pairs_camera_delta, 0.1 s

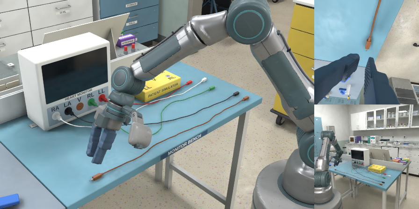R -178 160 1163, -38 92 10, 63 34 -69, 17. Base. Camera 805, 3 -86 -50

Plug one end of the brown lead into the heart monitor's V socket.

position x=+2 y=+17 z=+2 rotation rx=-0.6 ry=-2.6 rz=-1.6 | base forward=+0 left=+0 turn_left=+0.0
